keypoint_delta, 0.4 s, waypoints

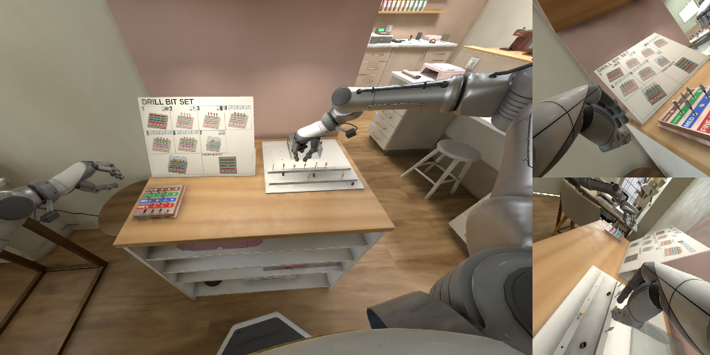R 135 429 530, -8 100 1, -100 -8 2, 4, tips 16 36 134, 17 65 136, 7 47 80, -11 43 71. L -518 442 423, 21 82 53, -30 57 -76, 15, tips 16 -35 134, 24 -66 136, 6 -66 135, -11 -67 131. Base. Head -14 45. Camera 518, 0 71 71, 100 0 0

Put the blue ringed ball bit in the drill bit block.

R568510526498499498507500495t500500500i500500500m500500500r500500500 L500500500502498504499503497t500501501i500500500m500500501r500499500 B500500500 E501500
